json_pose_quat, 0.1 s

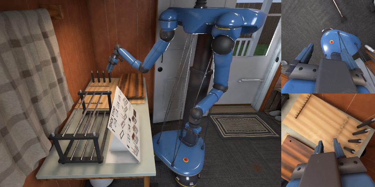R 369 -672 981, 51 -3 -86, 6 -99 8, 36. L 232 231 713, 0 0 -100, 10 -100 0, 94. Base. Camera 995 657 1549, -52 -69 -50, -79 61 -1
{"right": {"position": [0.369, -0.672, 0.981], "rotation": [0.029, 0.963, 0.041, 0.266], "gripper": 0.036}, "left": {"position": [0.232, 0.231, 0.713], "rotation": [0.000, 0.999, 0.049, -0.001], "gripper": 0.094}, "base": [0.000, 0.000, 0.000]}

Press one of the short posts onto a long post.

{"right": {"position": [0.337, -0.714, 0.977], "rotation": [0.027, 0.960, 0.008, 0.278]}}
